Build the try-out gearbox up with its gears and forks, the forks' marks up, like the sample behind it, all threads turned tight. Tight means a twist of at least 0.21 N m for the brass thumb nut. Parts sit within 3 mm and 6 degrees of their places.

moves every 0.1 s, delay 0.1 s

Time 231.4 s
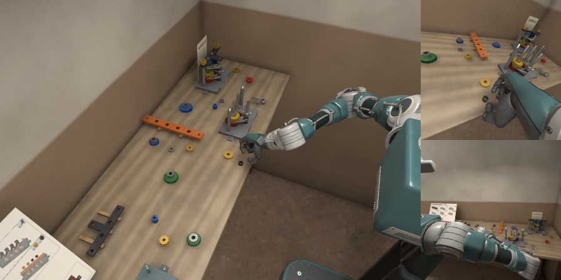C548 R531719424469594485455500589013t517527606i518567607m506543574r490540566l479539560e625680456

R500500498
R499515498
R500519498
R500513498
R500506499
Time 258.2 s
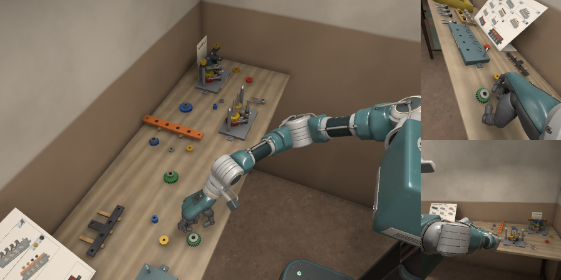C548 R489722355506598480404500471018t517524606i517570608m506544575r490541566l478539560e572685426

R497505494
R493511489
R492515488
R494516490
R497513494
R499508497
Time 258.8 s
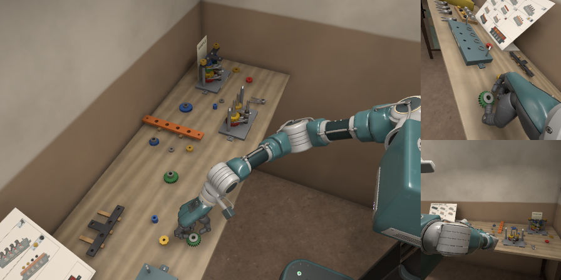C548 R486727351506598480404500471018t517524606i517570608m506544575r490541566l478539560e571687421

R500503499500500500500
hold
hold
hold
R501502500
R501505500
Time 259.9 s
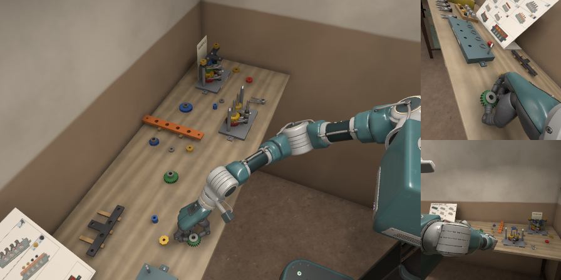C548 R486730351506598480404500470018t517524606i517570608m506544575r490541566l478539560e571687420

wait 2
Rt500503500i500497500
Rt500505500i500495500
Ri500499500
Rt500502500
Rt500501499i501496498m500500499r500500499l501500499
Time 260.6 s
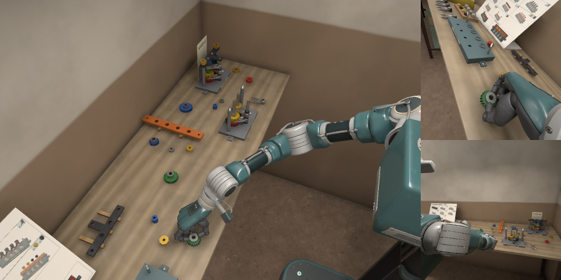C548 R486730351506598480404500470013t517528606i517567608m506544575r490541566l478539560e571687420

Rt501505497i502491496m500500497r500500497l501500497
Rt501509496i502489495
Ri501491496m500500497r500500497l501500497
Rt501511496i502490496m500500497r500500497l501500497
Ri502489496m500500497r500500497
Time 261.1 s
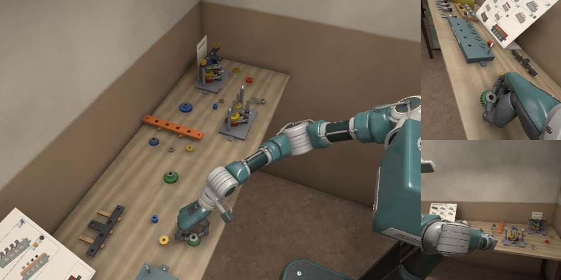C548 R486730351506598480404500471011t518528606i518565607m507544571r490540563l479539556e571688420

Rm500500497r500500497l500500498
R501497499m500500497r500500497l500500498
R501488501
R502477507m500500497r500501497l500501498
R508473525
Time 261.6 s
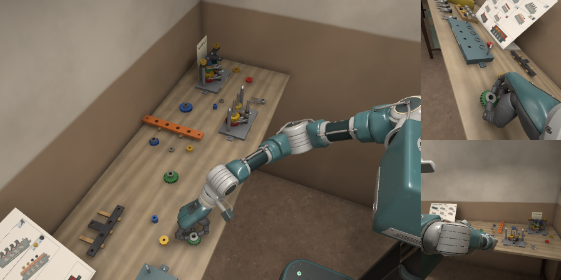C548 R486727352506598480404500471011t518529606i518565608m507544566r490540559l479539553e571687421

R514475543m500500497
R517478555
R517479557500499500500m500501498r499501499l500501499
R517480557
R517480557501499500500e527481536
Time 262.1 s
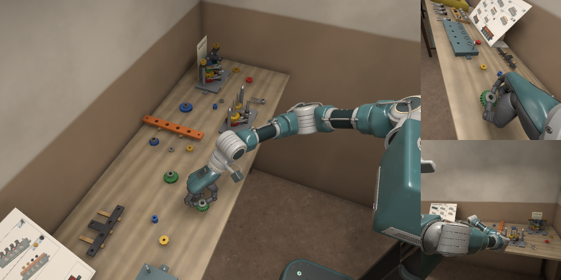C548 R493715377506598480405500470011t518529606i518565608m507545563r490542556l479541551e580682437

R517479557
R517479557500499500500
R517480557
R517480557
R517479557
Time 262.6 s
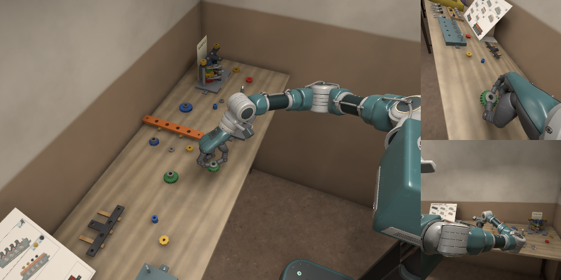C548 R502705407506598480405499469011t518529606i518565608m507545562r490542556l478541551e596673454

R517479557
R517480557501499499500
R517480557
R517479557500499500500
R517479557
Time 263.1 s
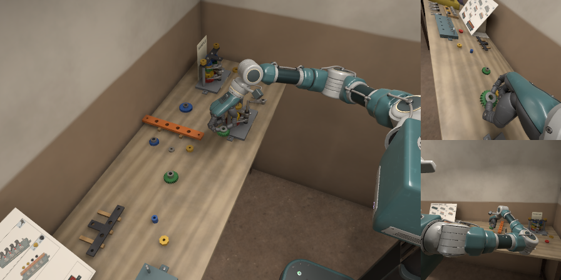C548 R511695438507598481405500468011t518529606i518565608m507545562r490542556l478541551e609664462

R517479557e511483508
R517480556
R517482555501499500500
R516488551
R512501539
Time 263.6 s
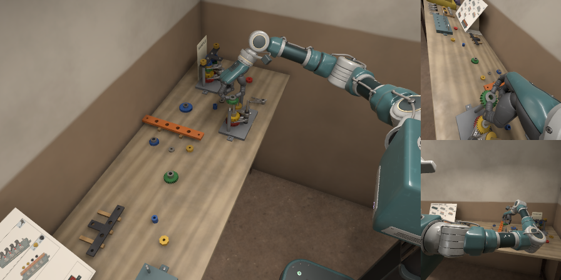C548 R519685469506598480406499467011t518529606i518565608m507545562r490542556l478541551e614656466

R508512525
R504516511
R502512503
R501508499
R501505498
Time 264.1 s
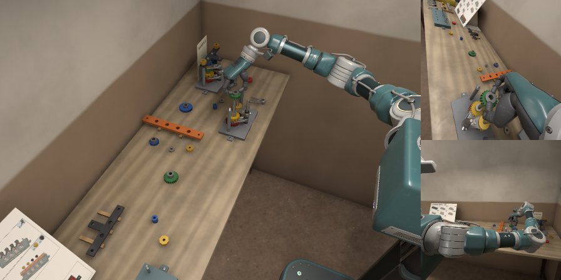C548 R522691479506598480406500466011t518529606i518565608m507545562r490542556l478541551e614657466

R500503498
R500502498
R501501498
R501501498
R501500499
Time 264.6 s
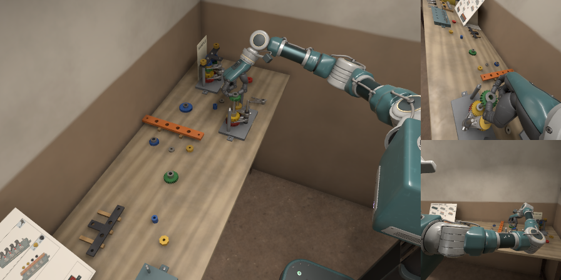C548 R522693478507598481406500466011t518529606i518565608m507545562r490542556l478541551e614657466

hold
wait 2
R501500498
R501501499500500501500
R501502500499500502500
R501502500
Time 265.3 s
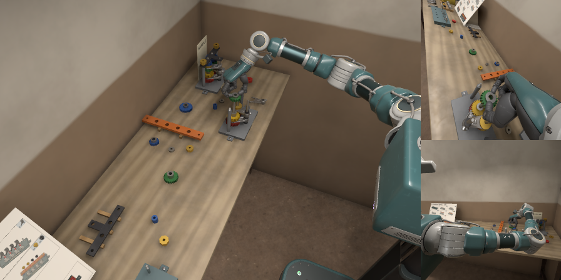C548 R522694479506598481406499466011t518529606i518565608m507545562r490542556l478541551e615658466

R500503499500500501500
R500502498500500501500
R501502498
R501501499
R501501499
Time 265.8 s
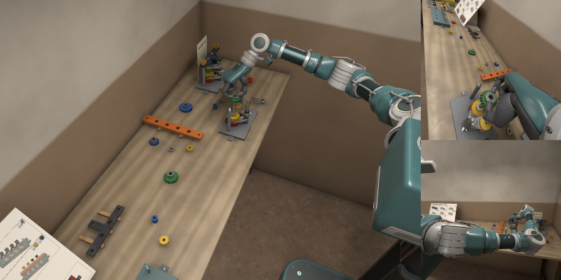C548 R522695479504598480406497466011t518529606i518565608m507545562r490542556l478541551e615659466

R500502498
R501502498
R501503498
R501502499
hold
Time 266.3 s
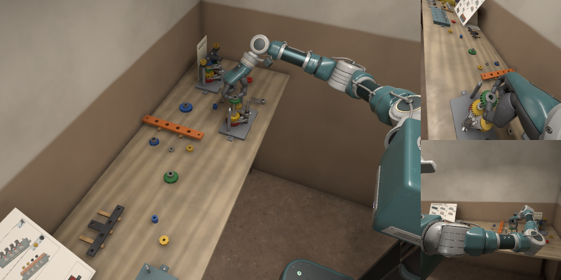C548 R522697479504598480406497466011t518529606i518565608m507545562r490542556l478541551e615659465

hold
hold
R501507499
R501515499
R501522499
